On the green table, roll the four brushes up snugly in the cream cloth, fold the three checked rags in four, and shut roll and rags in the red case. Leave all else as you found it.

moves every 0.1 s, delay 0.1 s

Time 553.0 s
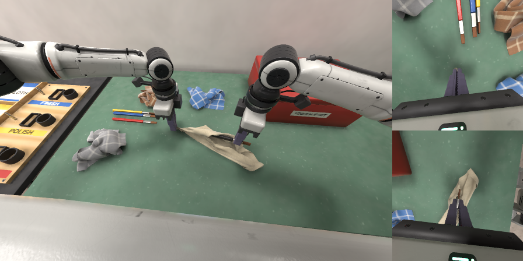C554 R536603312497600501465500406007e607545283 L478613334501600500511500599002e410531305 E506554

R507498498
R507498497
R507498497
R507498498
R507499498
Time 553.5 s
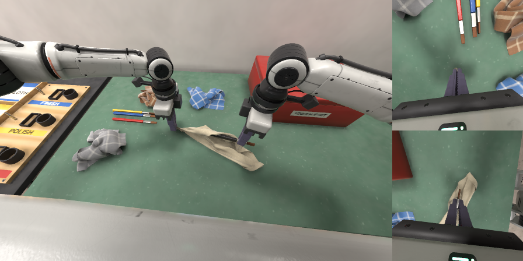C554 R539602311497600501465500406007e609545281 L478613334501600500511500599002e410531305 E506554

R506499497
R506499497
R507498497
R507498497
R506498498
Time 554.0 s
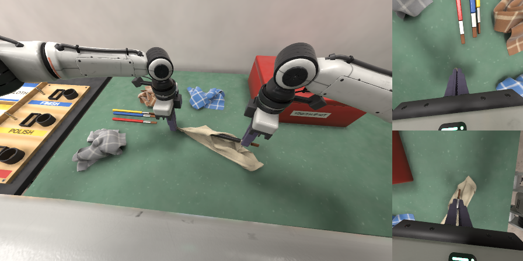C554 R542601310497600501465500406007e612545279 L478613334500600500511500599002e410531305 E506554

R506499498
R507499498
R507499498
R505499498
R502499499
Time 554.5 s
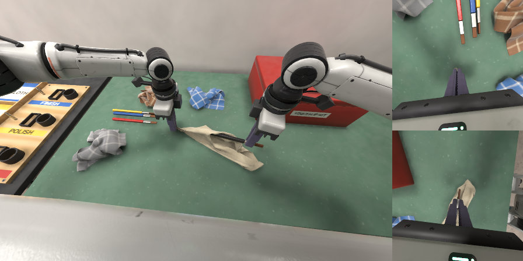C554 R545601309497600501465500406007e614544277 L478613334500600500511500599002e410531305 E506554

hold
hold
hold
hold
hold
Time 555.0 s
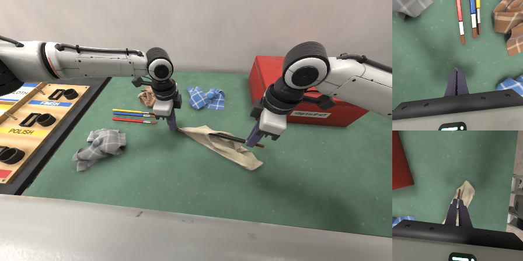C554 R545601309497600501465500406007e614544276 L477614334500600500511500599002e410531305 E506554

hold
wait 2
R501500499
R503500499
R505500498
R506500498
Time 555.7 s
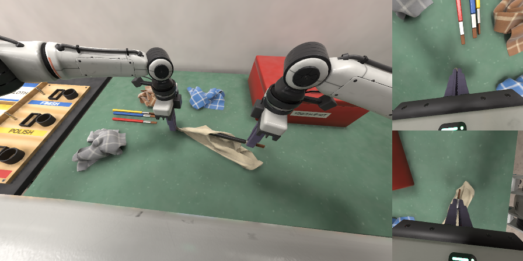C554 R546601309497600501465500406007e615544276 L477614334500600500511500599002e410531305 E506554

R506500498
R505500498
R505500498
R505500498
R505500498
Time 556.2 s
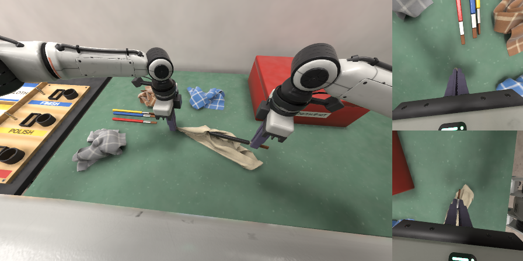C554 R549601308497600501465500406007e617544273 L477614334500600500511500599002e410531305 E506554

R505500498
R505500498
R505500498
R506500498
R506500498
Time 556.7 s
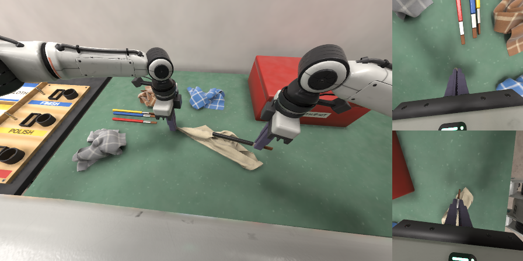C554 R552601306497600501465500406007e619544271 L477614334500600500511500599002e410531305 E506554

R505500498
R505500498
R505500498501500500500
R506500498
R506500498
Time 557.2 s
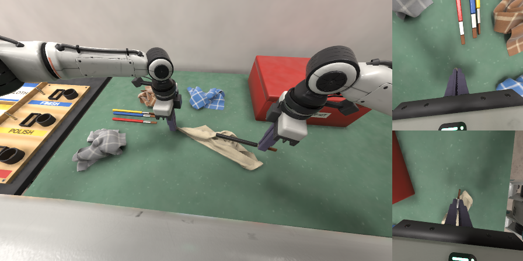C554 R555601305497600501465500406007e622544268 L477614334500600500511500599002e410531305 E506554

R505500498e503495496
R505500498
R505499498
R505500498
R505500498
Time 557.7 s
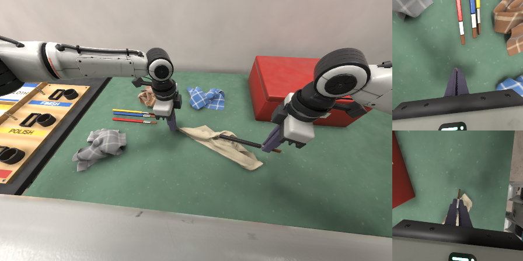C554 R558601304497600502465500406007e624542265 L477614334500600500511500599002e410531305 E506554

R505500498
R506500498
R506500498
R505500498
R503500499
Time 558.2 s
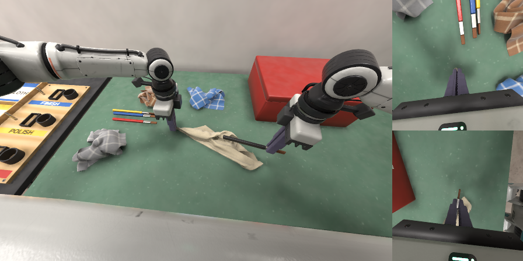C554 R561601303497600502465500406007e626542262 L477614334500600500511500599002e410531305 E506554

hold
hold
R519501499500497500500
R537503498500495500500
R544503498500495500500
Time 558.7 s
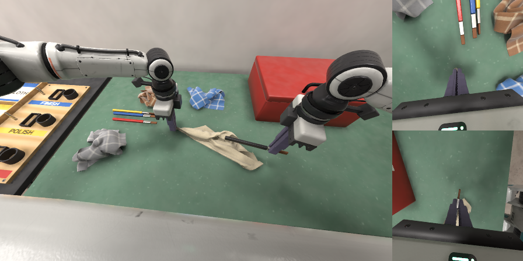C555 R565601303497600501466500406007e628542259 L477614334500600500511500599002e410531304 E506554

R543503498500494500500
R542503498500494500500
R543503498500495500500
R543504498500495499500
R543503498500495499500
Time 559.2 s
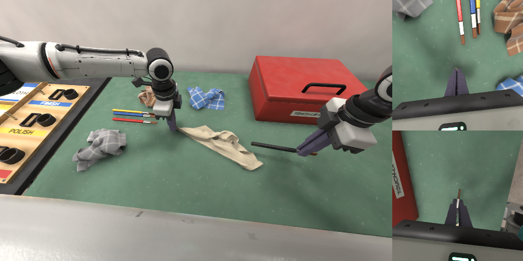C554 R588603302496600501476500403007e635540240 L477614334500600500511500599002e410531305 E506554

R543503498500495500500
R542503498500494500500
R539505498500494499500
R536506498500495499500
R530509498
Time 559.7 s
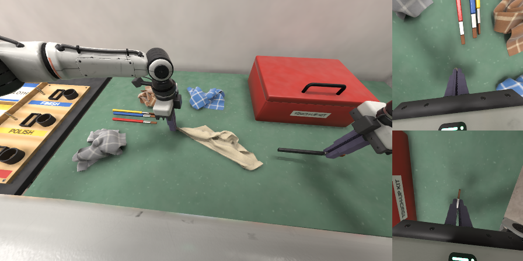C554 R611605301496600500487500401007e637537229 L477614334500600500511500599002e410531305 E506554

R523511499
R518514499
R515514498
R509509499
hold
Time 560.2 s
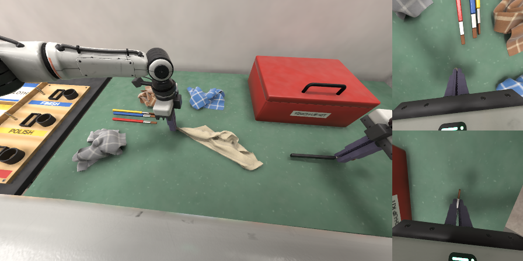C554 R624611300496600500489500401007e638537226 L477614334500600500511500599002e410531305 E506554

hold
hold
hold
hold
R499502500
R499504500
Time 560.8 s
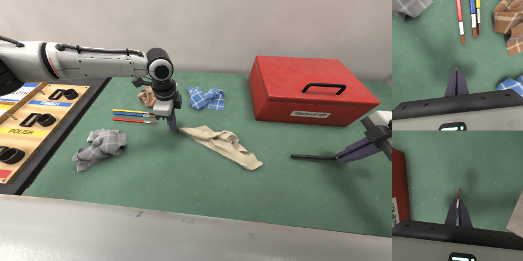C554 R625612300497600500489500401007e638537226 L477614334500600500511500599002e410531305 E506554

R499505500
R500505500
R500505500
R500505500
hold
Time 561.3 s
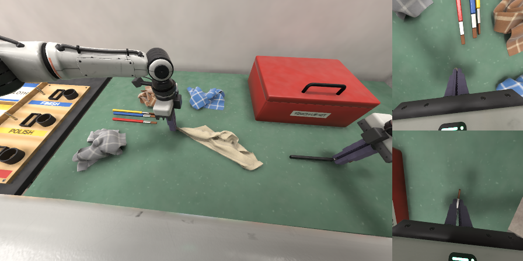C554 R624615300496600500489500401007e638538226 L477614334500600500511500599002e410531305 E506554

R500502500
R500501500
hold
R500500500500500499508
hold
R501499500500500499523 L500499500
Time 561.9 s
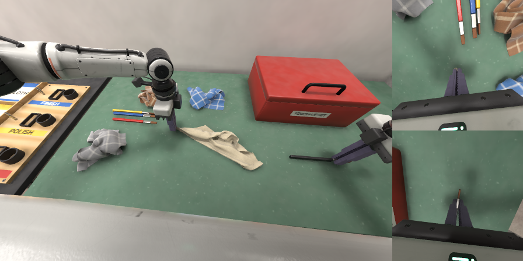C554 R624615300496600500489500401007e638538226 L477614334500600500511500599002e410531305 E506554

R501497500 L501496499
R500493500500500499528 L502492498
R499486500 L504485496499500497500
R497481501500500500505 L506478494499500494500
R494478500 L507473493499500492500e487490493
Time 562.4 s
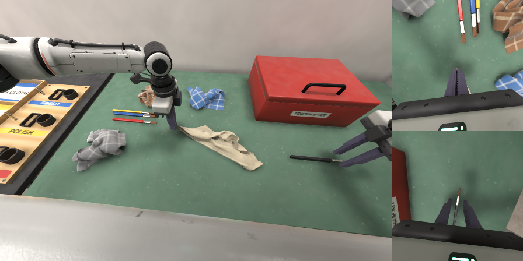C554 R624611300497600500489500401040e638537225 L479609333503600500511500599002e409530304 E506554

R490477500500500501504 L508470492499500492500e488488493
R482478500501500507500 L509469491498500492500e491489494
R474480501501500513503 L509470491498500492500
R469482501501500516500 L510471492499500491500
R465484501502500517503 L510471492499500490500
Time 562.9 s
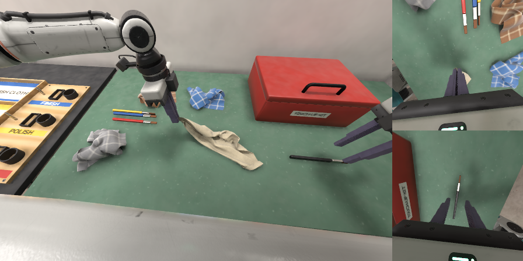C554 R614599300484599502489500401047e638536225 L483592328518598498511500599002e402524300 E506554

R463484500502500517500 L510472491498500489500
R463483500502500516503 L511472491498500488500
R464483500502500516500 L511472492498500488500
R464483501502500517504 L510472491499500489500
R464483500502500517500 L510472491499500489500
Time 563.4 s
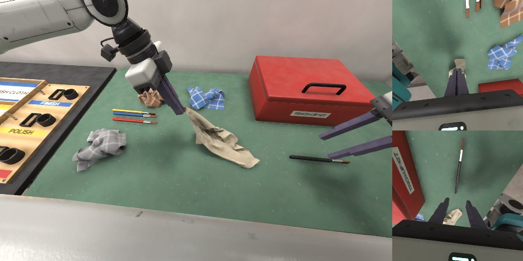C554 R594590300455589505489500401057e638535223 L489577324538592496511500599002e396524296 E506554

R464483500502500517503 L511472492498500488500e490498492
R465482500501500517500 L511472491498500488500
R467483500501500515500 L510471491499501488500
R480489501501500510500 L509472492499500489500
R494496501501500504500 L509472493498500489500
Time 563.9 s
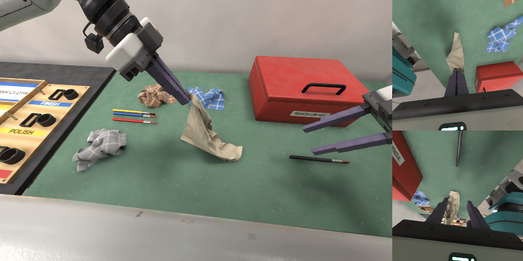C554 R576581300431572508489500401060e638535222 L495561319557582494511499599002e390523292 E506554

R500500500 L508472494498500489500
L507473496499500489500
L505473496499500490500e494500494
L505473497498500490500e494499494
R500500500 L505473498499500490500
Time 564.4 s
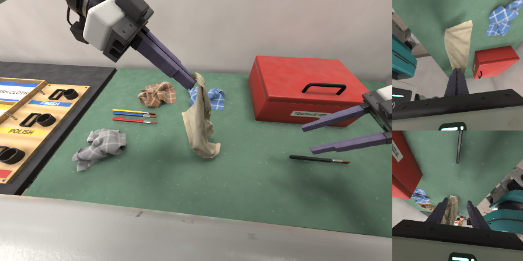C554 R575580300430571508489500401060e638535221 L498546316572569492511500599002e387524289 E506554

L504473498499500490500
L504473497499500490500
L504473497499501490500
L504473497499501489500
L504475498498500490500
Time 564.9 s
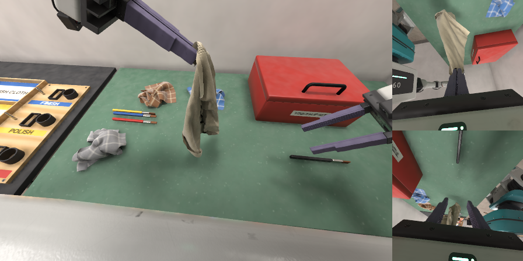C554 R575580300430571508489500401060e638535221 L501530314584554491511500599002e385525287 E506554

L502484499499500494500
hold
hold
hold
hold
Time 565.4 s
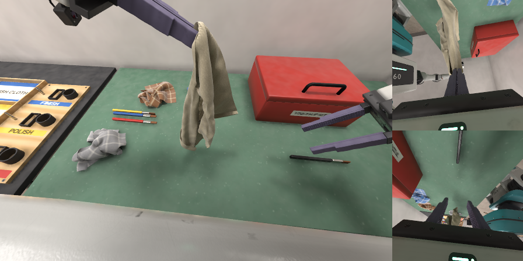C554 R575580300430571508489500401060e638535221 L501525314588547490511500599002e384526286 E506554

hold
hold
hold
hold
hold
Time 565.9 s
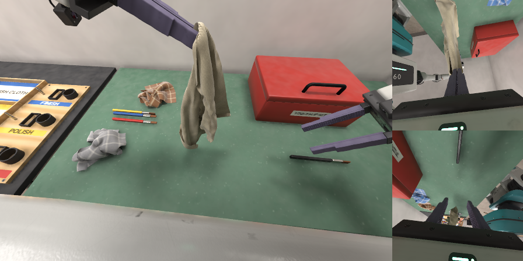C554 R575580300430571508489500401060e638535221 L501525314587547490511500599002e384526286 E506554

hold
hold
hold
hold
hold
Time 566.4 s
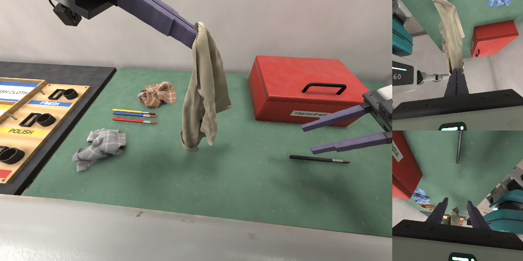C554 R575580300430571508489500401060e638535221 L501525314587547490511500599002e384526286 E506554

hold
hold
hold
hold
hold
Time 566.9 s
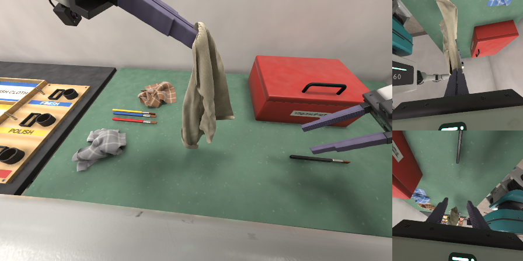C554 R575580300430571508489500401060e638535221 L501525314587547490511500599002e384526286 E506554

hold
hold
hold
hold
hold
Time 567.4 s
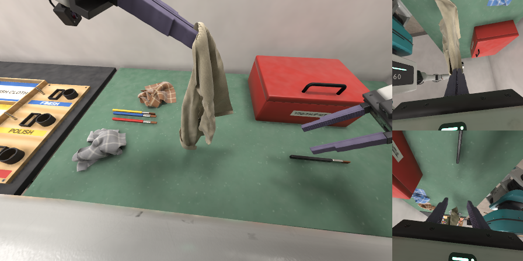C554 R575580300430571508489500401060e638535221 L501525314587547490511500599002e384526286 E506554

hold
hold
hold
hold
hold
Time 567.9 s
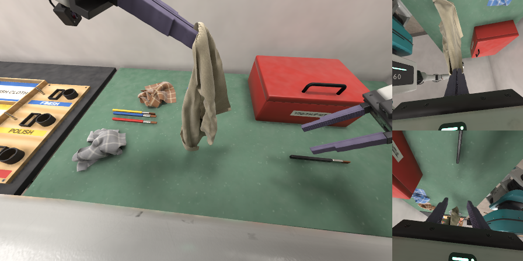C554 R575580300430571508489500401060e638535221 L501525314587547490511500599002e384526286 E506554

hold
hold
hold
hold
hold
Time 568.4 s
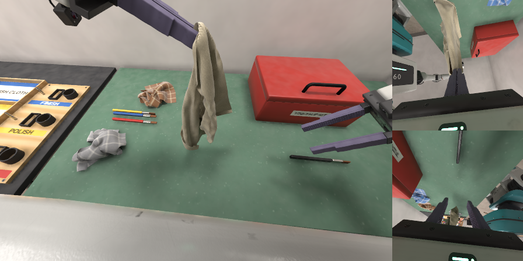C554 R575580300430571508489500401060e638535221 L501525314587547490511500599002e384526286 E506554

hold
hold
hold
hold
hold
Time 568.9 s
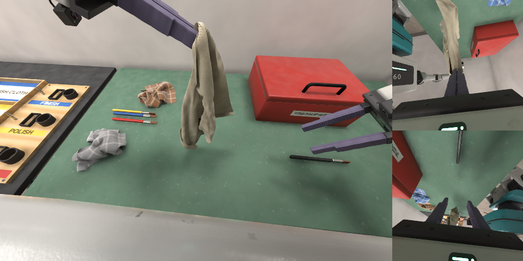C554 R575580300430571508489500401060e638535221 L501525314587547490511500599002e384526286 E506554

hold
hold
hold
hold
hold
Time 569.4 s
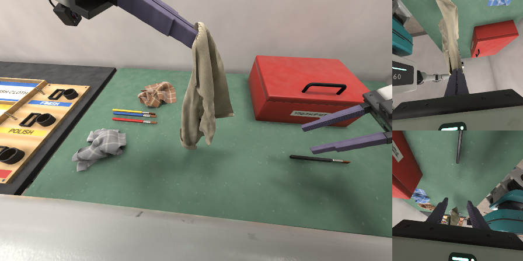C554 R575580300430571508489500401060e638535221 L501525314587547490511500599002e384526286 E506554

hold
hold
hold
hold
hold
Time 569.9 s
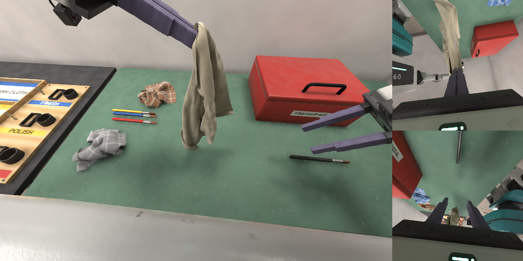C554 R575580300430571508489500401060e638535221 L501525314587547490511500599002e384526286 E506554

hold
hold
hold
hold
hold
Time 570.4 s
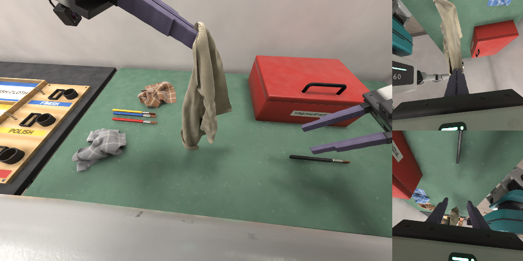C554 R575580300430571508489500401060e638535221 L501525314587547490511500599002e384526286 E506554

hold
hold
hold
hold
hold
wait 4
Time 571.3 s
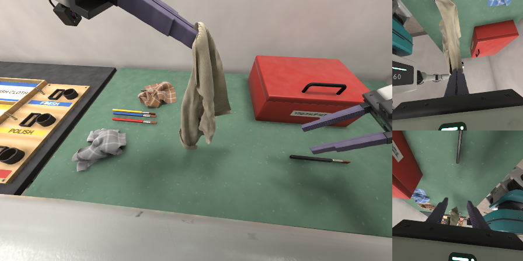C554 R575580300430571508489500401060e638535221 L501525314587547490511500599002e384526286 E506554

hold
hold
hold
hold
hold
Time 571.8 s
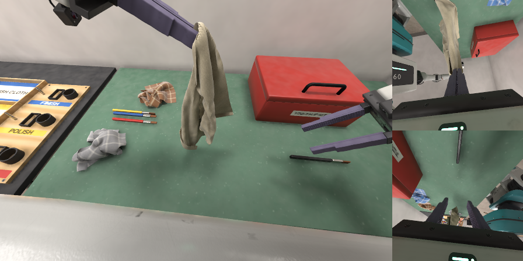C554 R575580300430571508489500401060e638535221 L501525314587547490511500599002e384526286 E506554

hold
hold
hold
hold
R489499505500502502500 L501500505500495500500e497495496
R478499510501505504500 L502500509500491500500e496492494
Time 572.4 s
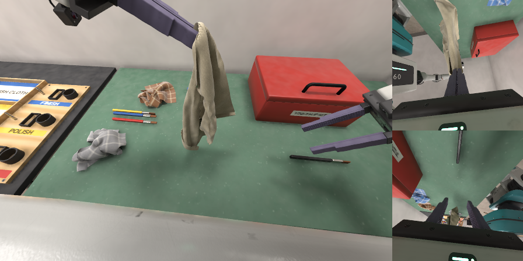C554 R575580301430571509488500401060e638535221 L501525314588547491511500599002e384526286 E506554

R473499511502506505500 L502499511500490500500
R474498511502506505500 L502500511500490500500
R475498511501505505500 L502500512500490499500
R475498511501505505500 L501500511500490499500
R474498511502506505500 L501500511500489500500
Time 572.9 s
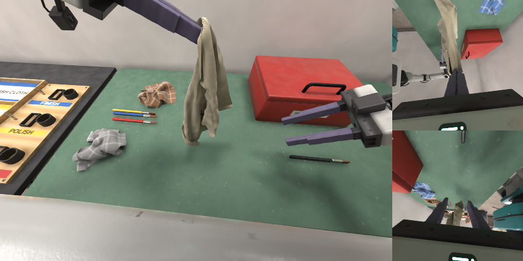C554 R561579307425564517478501402060e638536224 L503525320588547507492500600002e382523284 E506554

R474498511502506505500e500500507 L502499511501489500500
R475498511502506505500e500500510 L502500511500490500500
R475498511502506505500 L501500511500490500500
R475498511501506505500 L501500511500490500500
R475498511501506505500 L501499511500490500500
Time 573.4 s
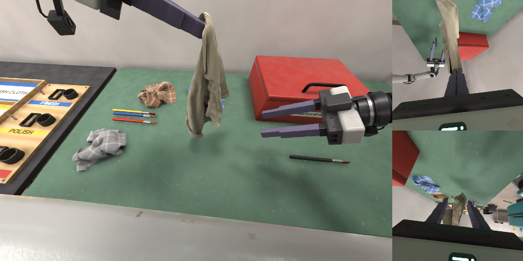C555 R546578313422556528467501406060e637538229 L503525326585547524472500596002e381520282 E506554

R475498511502506504500 L501500511500490500500
R475498512502505504500 L501500511500490500500
R475498511502505505500 L500500511500490500500
R477498510501506505500 L500500511500490500500
R486498506501504503500 L500500506
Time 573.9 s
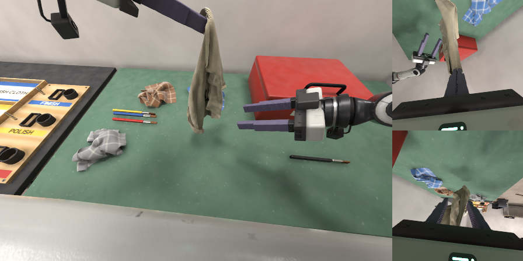C554 R533577319421549537457500410060e636541237 L504525332579547540455500589002e382516282 E506554

L500500501501498500500
R500500500 L500500500
L500500500500500500500
hold
hold
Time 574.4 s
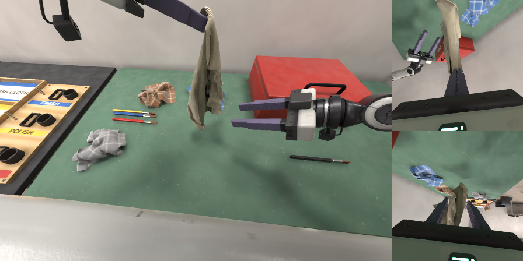C554 R530577320421547539455500411060e635542239 L504525333578547543452500588002e383515282 E506554

hold
hold
hold
hold
hold
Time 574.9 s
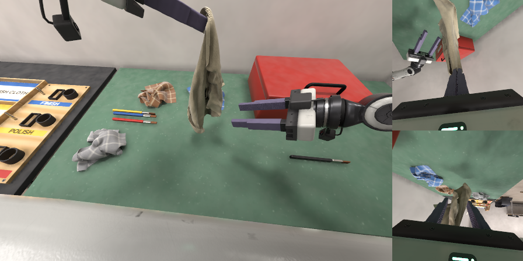C554 R530577320421547539455500411060e635542239 L504525333578547542452500588002e383515282 E506554

hold
hold
hold
hold
hold
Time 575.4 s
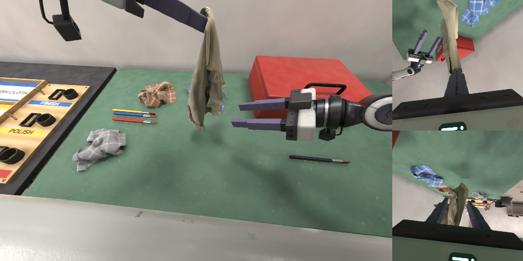C554 R530577320421547539455500411060e635542239 L504525333578547542452500588002e383515282 E506554

hold
hold
hold
hold
hold
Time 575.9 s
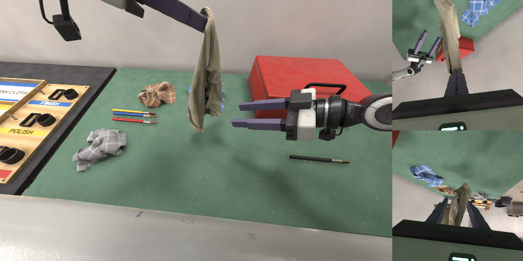C554 R530577320421547539455500411060e635542239 L504525333578547542452500588002e383515282 E506554

hold
hold
hold
hold
hold
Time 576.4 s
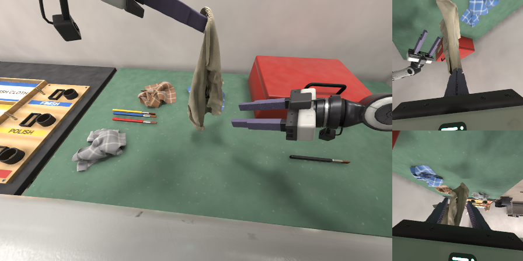C554 R530577320421547539455500411060e635542239 L504525333578547542452500588002e383515282 E506554

hold
hold
hold
hold
hold
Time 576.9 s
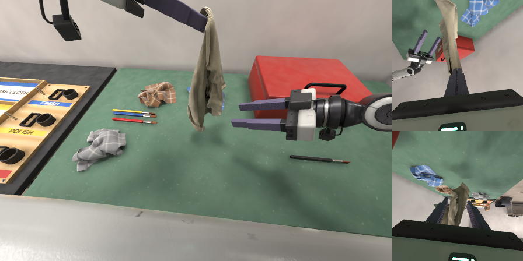C554 R530577320421547539455500411060e635542239 L504525333578547542452500588002e383515282 E506554

hold
hold
hold
hold
hold
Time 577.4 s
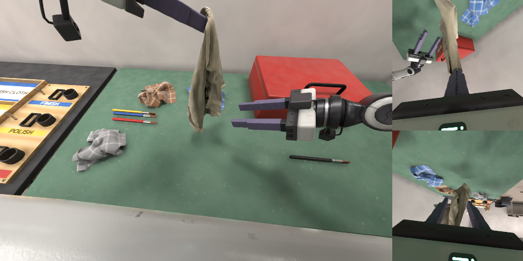C554 R530577320421547539455500411060e635542239 L504525333578547542452500588002e383515282 E506554

hold
hold
hold
hold
hold
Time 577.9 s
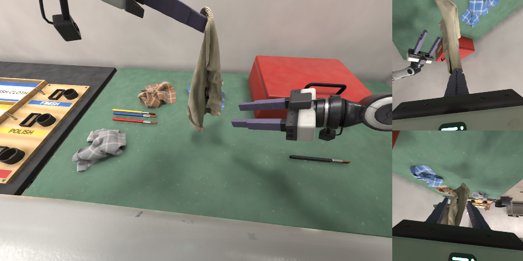C554 R530577320421547539455500411060e635542239 L504525333578547542452500588002e383515282 E506554

hold
hold
hold
hold
hold
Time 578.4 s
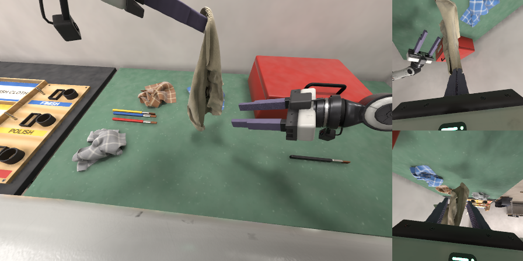C554 R530577320421547539455500411060e635542239 L504525333578547542452500588002e383515282 E506554

hold
hold
hold
hold
hold
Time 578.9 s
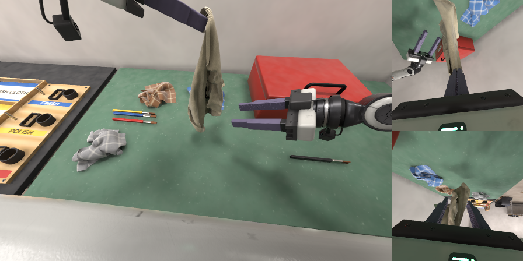C554 R530577320421547539455500411060e635542239 L504525333578547542452500588002e383515282 E506554

hold
hold
hold
hold
hold
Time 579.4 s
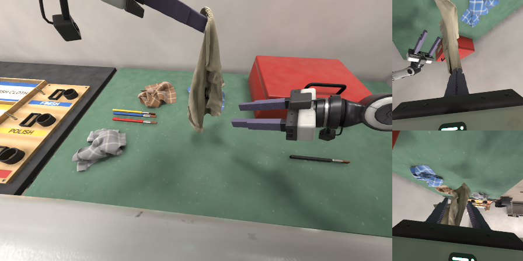C554 R530577320421547539455500411060e635542239 L504525333578547542452500588002e383515282 E506554

hold
hold
hold
hold
hold
